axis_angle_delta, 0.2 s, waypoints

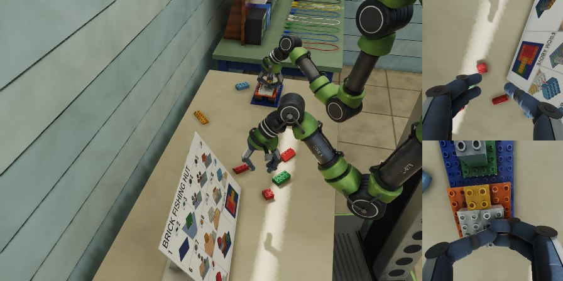R 348 -548 813, -1 1 -100, -96 29 1, 0, tips 0 -4 127, 12 6 130, -12 6 130. L 455 51 919, -1 0 -100, 100 1 -1, 35, tips 0 27 145, 12 -25 147, -12 -25 147. Base. Camera 575 803 1724, 3 -74 -67, -100 -1 -4

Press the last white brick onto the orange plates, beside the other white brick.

right position: 0.0 0.2 -1.6; rotation: 0.83 0.55 -0.07 0.6; thumb: 0.0 0.1 0.0; index: 0.0 -0.3 -0.1; middle: 0.0 -0.3 -0.1
left rotation: 0.96 0.29 0.01 0.1; thumb: 0.0 0.1 0.0; index: 0.0 -0.1 0.0; middle: 0.0 0.0 0.0
base: 0.0 0.0 0.0
